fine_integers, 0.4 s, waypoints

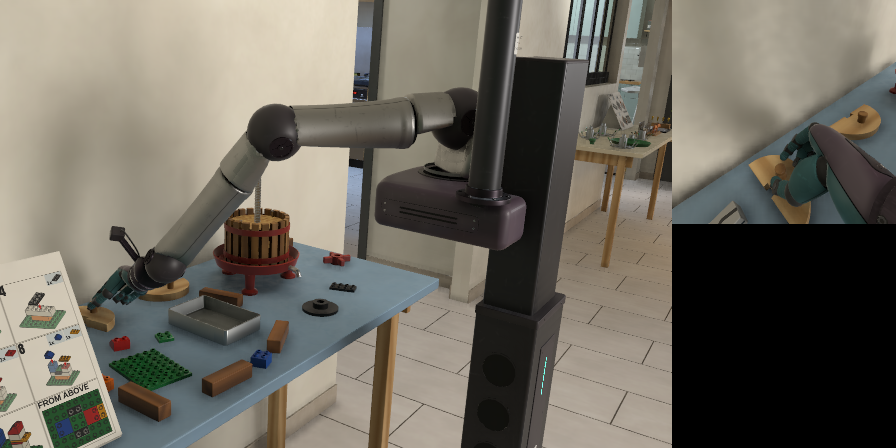R 695 347 44, 58 46 -67, 63 -78 0, 15, tips 15 26 124, 15 68 125, 6 44 74, -10 40 66, -22 39 60. Base. Camera -460 1214 620, 52 -81 -27, -83 -56 5
69523,34664,4356,-25000,-8810,-11141,1457,1535,2614,12394,1537,6766,12539,613,4376,7373,-955,4027,6581,-2155,3907,5965,0,0,0

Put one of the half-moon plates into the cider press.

69531,34623,4005,-24988,-8812,-11140,1037,1530,3008,12399,1560,6317,12491,597,4352,7464,-1009,4033,6558,-2120,3903,6044,0,-18,0
